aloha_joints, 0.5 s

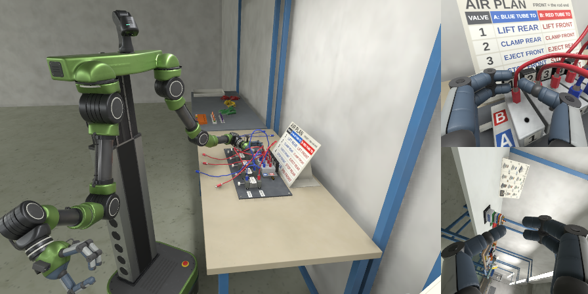R joints 75 13 115 40 -101 -80, 403 -610 283, 97 18 -16, 8 42 91, 24, tips 0 -21 130, 12 20 130, -12 20 131. L joints 69 23 55 80 -97 -18, 498 667 106, 98 17 -5, 16 -97 -17, 9, tips 0 14 129, 12 -12 130, -12 -12 130. Torso joints 661. Base. Camera 847 -885 804, -36 84 -40, 92 39 0
[1.200, 0.406, 0.968, 1.396, -1.689, -0.321, 0.07, 0.000, 0.014, 0.129, 0.012, -0.012, 0.130, -0.012, -0.012, 0.130, 1.303, 0.224, 1.999, 0.704, -1.755, -1.399, 0.19, 0.000, -0.021, 0.130, 0.012, 0.020, 0.130, -0.012, 0.020, 0.131, 0.661, 0.000, 0.000, 0.000]

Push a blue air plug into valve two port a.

[1.295, 0.310, 1.208, 1.299, -1.751, -0.326, 0.19, 0.000, 0.021, 0.129, 0.012, -0.020, 0.131, -0.012, -0.020, 0.131, 1.302, 0.224, 1.998, 0.703, -1.754, -1.399, 0.19, 0.000, -0.022, 0.129, 0.012, 0.020, 0.130, -0.012, 0.020, 0.130, 0.661, 0.000, 0.000, 0.000]
